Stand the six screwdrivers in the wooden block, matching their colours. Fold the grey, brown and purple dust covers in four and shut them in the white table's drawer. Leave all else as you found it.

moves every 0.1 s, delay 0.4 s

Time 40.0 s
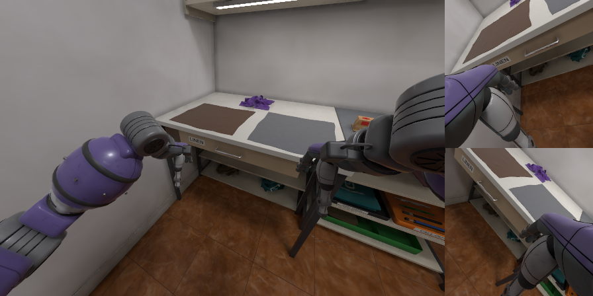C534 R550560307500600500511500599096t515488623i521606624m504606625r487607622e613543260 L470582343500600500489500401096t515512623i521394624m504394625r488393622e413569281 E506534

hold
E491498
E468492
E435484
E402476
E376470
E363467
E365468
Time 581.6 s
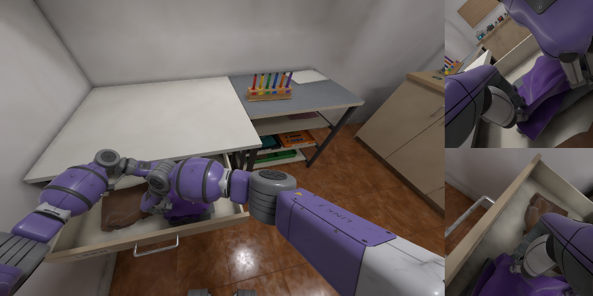C548 R445643300521598504404521480000t515535625i521549625m505551625r487548622e527575286 L439642331519598508404521480000t517460624i525449626m506452625r490457556e404581256 E500549

R498500499 L497500500
R495500499 L495500499
R492499499 L492500499
R491499499499501500500 L491500499
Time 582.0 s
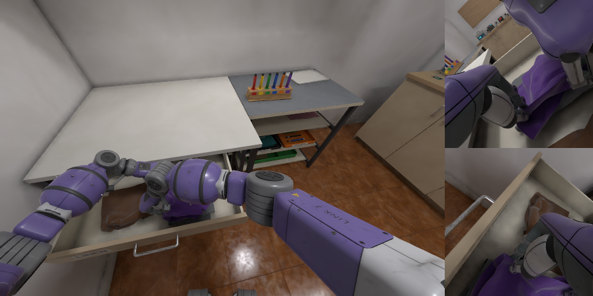C548 R445643300521598504404521481000t515535625i521549625m505551625r487548622e526575286 L439643331519598508404521480000t517460624i525449626m506452625r490457556e405581256 E500549

R491500498 L490500499
R491501498 L491501499
R492502499 L492502499500501500500
R493502498 L493502499
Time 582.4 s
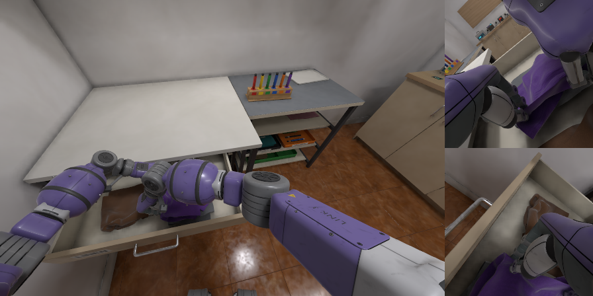C548 R442643300521598504404521481000t515535625i521549625m505551625r487548622e523574285 L436643331519598508404521480000t517460624i525449626m506452625r490457556e404581256 E500549

R495502499 L495502499
R496501499 L496501500
L497500500
L499500500
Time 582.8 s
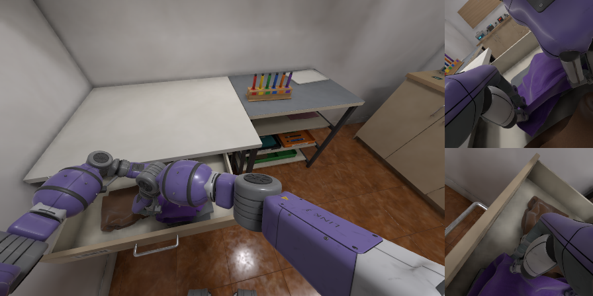C548 R438644299521598503404521481000t515535625i521549625m505551625r487548622e519573283 L432644330520598508404521481000t517460624i525449626m506452625r490457556e404580256 E500549

hold
hold
hold
hold
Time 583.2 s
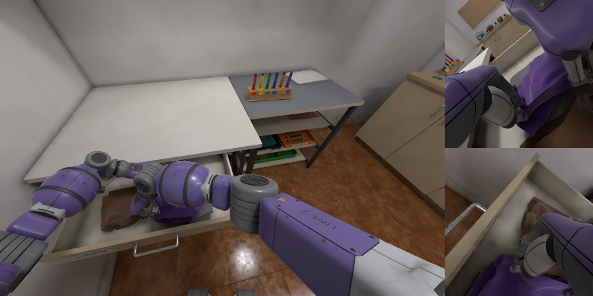C548 R437644299521598503404521481000t515535625i521549625m505551625r487548622e518573282 L431644330519598508404521481000t517460624i525449626m506452625r490457556e403580256 E500549

R500500499 L500500501
L500500502
R500500499
R500500499 L500500501
R500500499501499500500e502498503 L499500502
R500500499
R501500499500500500500 L500500502
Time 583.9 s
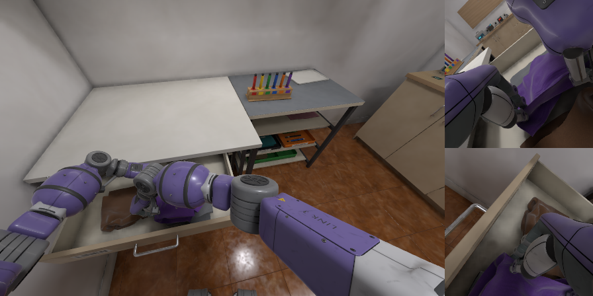C548 R437644299521598503404521481000t515535625i521549625m505551625r487548622e518573282 L431644331519598508404521481000t517460624i525449626m506452625r490457556e404580257 E500549

R501500498 L500500502
hold
R499500500 L500500500
hold
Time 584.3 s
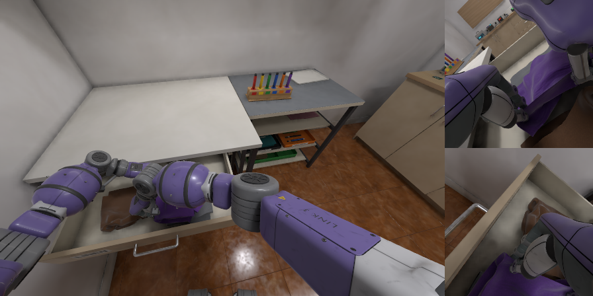C548 R437644298520598504404521481000t515535625i521549625m505551625r487548622e519573283 L431644331520598508404521481000t517460624i525449626m506452625r490457556e404580257 E500549

R500500500
hold
hold
hold
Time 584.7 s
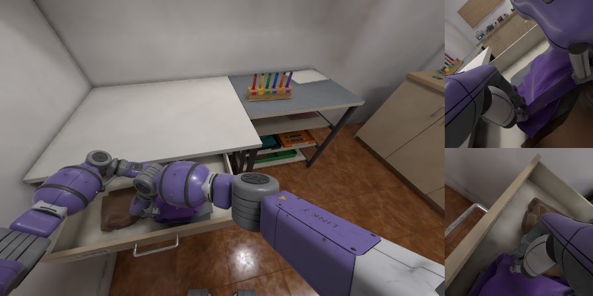C548 R437644298520598504404521481000t515535625i521549625m505551625r487549622e518573283 L431644331519598508404521481000t517460624i525449626m506452625r490457556e404580257 E500549

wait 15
R500499500 L500499500
R502493501500500501500 L502493500499500500500
R505486502500500502500 L505486501499500501500
R508480503500500502500 L508480501500500502500
R511476503499501503500 L510475501499500503500
R513475503499501503500 L513474502499500503500
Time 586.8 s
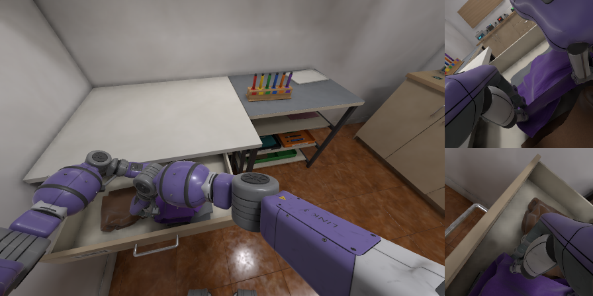C548 R437643298520598504404521481000t515535625i521549625m505551625r487549622e520573284 L431643331520598508404521481000t517460624i525449626m506452625r490457556e404580257 E500549

R514475504499500503500 L514475503
R515476503499500502500 L515476503500500502500
R515476504499500502500e522488514 L515476503499500503500
R516477504499500502500e522482516 L516477503499500502500
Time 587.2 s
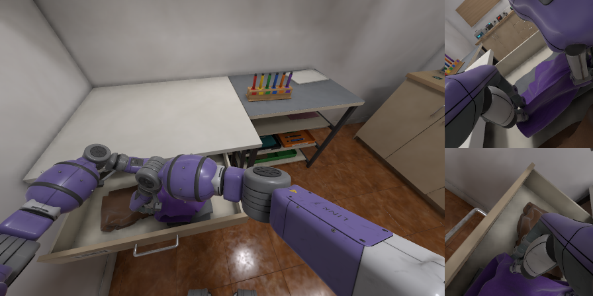C548 R441634299516599503403517481000t515535625i521549625m505551625r487548622e529572289 L435634332516599507403517481000t517460624i525449626m506452625r490457556e400577256 E500549

R517477504499500502500e522485513 L516477503499500502500
R516477503499500503500 L517477504499500502500
R517477504 L517477504500500502500
R517478504499500502500 L517477504500500502500
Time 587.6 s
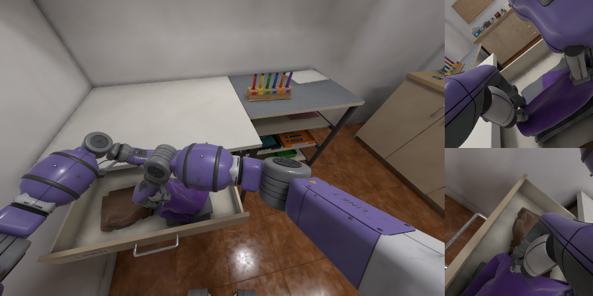C548 R448623301512599503403513481000t515535625i521549625m505551625r487548622e539567295 L441623333512599506403513480000t517460624i525449626m506452625r490457556e399575257 E500549

R517478504499500502500 L517478504499500502500
R518478504500500502500 L518477504499500502500
R518478504500500502500 L517478505500500502500
R517477505499500502500 L517478504500500502500
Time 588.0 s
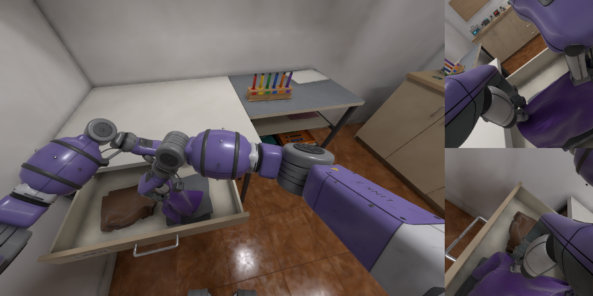C548 R455613302509600502402509481000t515535625i521549625m505551625r487548622e548563297 L448613334509599506402510480000t517460624i525449626m506452625r490457556e399573261 E500549

R516477505 L517477505
R516477505499500501500 L516476505499501502500
R515477505499500502500 L515476506
R516477506500500502500 L515476506500500502500
